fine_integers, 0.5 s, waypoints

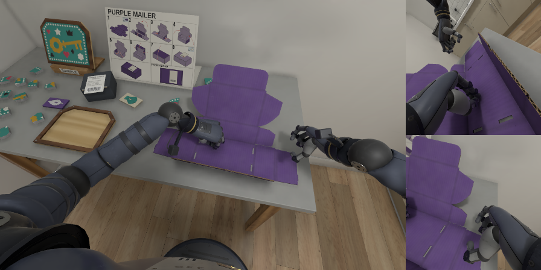R 496 -205 78, 2 45 -89, 100 -5 0, 30, tips 16 16 107, 16 78 107, 6 44 74, -10 40 66, -22 39 60. L 496 43 18, 22 -14 -96, -3 99 -16, 0, tips 14 -40 122, 24 -48 124, 6 -49 125, -10 -42 61, -22 -41 55. Base. Camera 119 13 602, 58 11 -81, 19 -98 0
49568,-20452,7848,-20115,-19117,-4824,2988,1635,1602,10685,1600,7813,10749,592,4367,7426,-983,4009,6607,-2151,3910,5998,49638,4337,1824,-727,29110,-2221,0,1390,-4048,12199,2355,-4767,12449,610,-4924,12534,-979,-4172,6058,-2164,-4056,5495,0,0,0

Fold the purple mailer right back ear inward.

51253,-19830,7691,-20024,-19192,-4797,2987,1641,1564,10662,1603,7805,10747,624,4338,7523,-999,4033,6584,-2081,3858,5986,50880,5225,499,-866,29161,-1948,55,1324,-4180,12149,2376,-4813,12471,600,-4783,12455,-983,-4172,6060,-2134,-4057,5503,-1112,10,-197
